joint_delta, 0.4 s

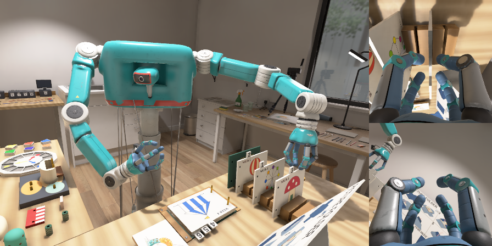R joints 43 12 -88 47 -129 -80 -93, 454 16 188, 32 70 64, 84 -52 14, 29, tips 0 -21 123, 22 0 123, 0 21 123, -21 0 123. L joints 55 66 -62 63 92 -68 -105, 545 495 158, 15 -10 -98, 36 93 -4, 30, tips 0 21 123, 21 0 123, 0 -22 123, -21 0 123. Torso joints 559. Base. Camera 1086 -28 477, -94 20 -29, 19 98 5

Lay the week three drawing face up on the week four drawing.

R500500500501500500500501t500501500i500500500m500500500r500500500 L487470498464492520485482t500491499i491500498m500509498r509500498 B500500500
